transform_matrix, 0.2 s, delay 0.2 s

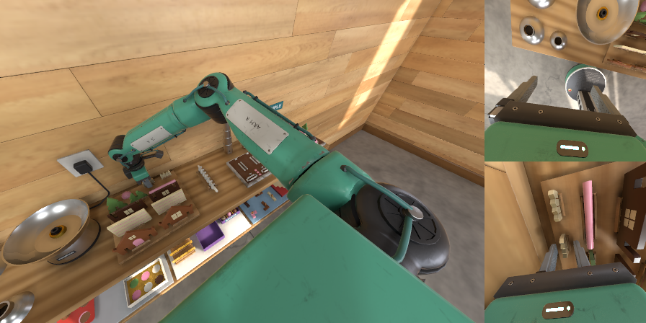R 707 -3 37, 14 0 -99, -99 3 -14, 34. L 449 375 314, 0 0 -100, 0 -100 0, 110. Base. Camera 118 -49 599, 54 -44 -71, -63 -78 0
right matrix: -0.035 -0.990 0.135 0.707 -0.999 0.035 -0.002 -0.003 -0.002 -0.135 -0.991 0.037; gripper: 0.034
left matrix: 1.000 0.000 -0.004 0.449 0.000 -1.000 -0.002 0.375 -0.004 0.002 -1.000 0.314; gripper: 0.110
base: 0.000 0.000 0.000

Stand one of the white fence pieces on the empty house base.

right matrix: -0.035 -0.990 0.134 0.707 -0.999 0.035 -0.003 -0.004 -0.001 -0.134 -0.991 0.037; gripper: 0.007
left matrix: 1.000 0.000 -0.004 0.449 0.000 -1.000 -0.002 0.374 -0.004 0.002 -1.000 0.314
